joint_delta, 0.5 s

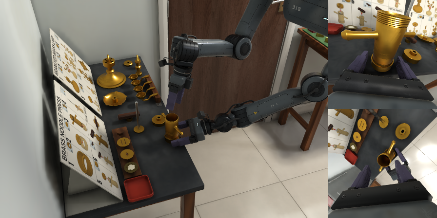R joints 36 -10 11 77 -72 -100 -55, 627 -150 977, 32 5 -95, -82 -48 -31, 70. L joints 32 -10 -61 35 18 5 -148, 638 -141 818, 82 -51 -26, -53 -85 0, 80. Torso joints 483. Base. Camera 1206 605 1750, -44 -63 -64, -81 59 -2

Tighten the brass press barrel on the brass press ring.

R615530451227694486560500 L502496501493500502500500 B500500500
